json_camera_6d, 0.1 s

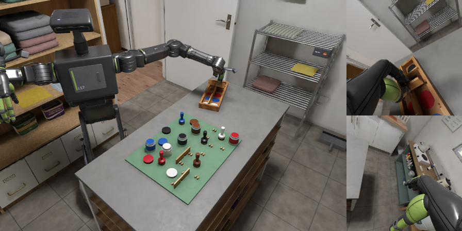R -593 -22 879, 0 78 62, 34 59 -74, 96, tips 15 -12 123, 21 106 124, 4 106 125, -13 107 122, -28 104 102. L 308 -222 1586, -4 72 69, -37 63 -68, 0, tips 15 -38 124, 23 -51 126, 6 -52 125, -10 -43 56, -22 -42 51. Base. Camera 908, 0 -78 -62
{"right": {"position": [-0.593, -0.022, 0.879], "rotation": [0.942, -0.208, 0.264, 0.336, 0.585, -0.738], "gripper": 0.096, "thumb": [0.015, -0.012, 0.123], "index": [0.021, 0.106, 0.124], "middle": [0.004, 0.106, 0.125], "ring": [-0.013, 0.107, 0.122], "little": [-0.028, 0.104, 0.102]}, "left": {"position": [0.308, -0.222, 1.586], "rotation": [0.929, 0.282, -0.238, -0.367, 0.633, -0.682], "gripper": 0.000, "thumb": [0.015, -0.038, 0.124], "index": [0.023, -0.051, 0.126], "middle": [0.006, -0.052, 0.125], "ring": [-0.010, -0.043, 0.056], "little": [-0.022, -0.042, 0.051]}, "base": [0.000, 0.000, 0.000]}

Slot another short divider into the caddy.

{"right": {"position": [-0.593, -0.022, 0.878], "rotation": [0.942, -0.209, 0.263, 0.336, 0.585, -0.738], "gripper": 0.096, "thumb": [0.015, -0.012, 0.123], "index": [0.021, 0.106, 0.124], "middle": [0.004, 0.106, 0.125], "ring": [-0.013, 0.107, 0.122], "little": [-0.028, 0.104, 0.102]}, "left": {"position": [0.309, -0.219, 1.599], "rotation": [0.944, 0.257, -0.206, -0.326, 0.641, -0.694], "gripper": 0.000, "thumb": [0.020, -0.073, 0.104], "index": [0.018, -0.031, 0.115], "middle": [0.004, -0.034, 0.114], "ring": [-0.010, -0.043, 0.056], "little": [-0.022, -0.042, 0.051]}, "base": [0.000, 0.000, 0.000]}
